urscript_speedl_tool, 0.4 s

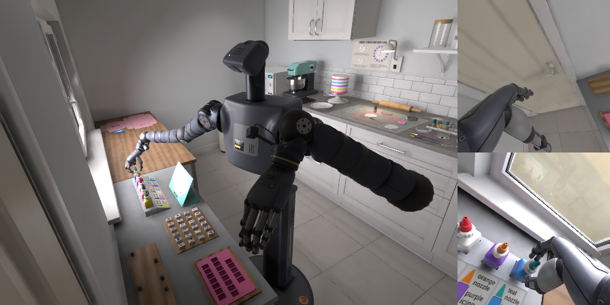R -634 756 1390, 0 100 0, -91 0 -42, 35, tips 15 21 125, 23 72 126, 6 72 126, -10 40 66, -22 39 60. L 44 386 425, 0 100 0, 67 0 74, 96, tips 15 12 123, 21 -106 124, 4 -106 125, -13 -107 122, -28 -104 102. Base. Camera 860, -3 44 90, 100 7 0

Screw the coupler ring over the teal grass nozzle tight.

speedl(in_tool([0.000, 0.001, 0.001, 0.00, 0.00, 0.06]), a=5) # right
rq_move(189) # right
set_thumb([0.000, 0.012, 0.000]) # right
set_index([0.000, -0.012, 0.000]) # right
set_middle([0.000, -0.010, 0.000]) # right
set_ring([0.000, 0.000, 0.000]) # right
set_little([0.000, 0.000, 0.000]) # right
speedl(in_tool([0.000, 0.000, 0.000, 0.00, 0.00, 0.00]), a=5) # left
rq_move(0) # left
set_thumb([0.000, 0.000, 0.000]) # left
set_index([0.000, 0.000, 0.000]) # left
set_middle([0.000, 0.000, 0.000]) # left
set_ring([0.000, 0.000, 0.000]) # left
set_little([0.000, 0.000, 0.000]) # left
set_base([0.000, 0.000, 0.000])
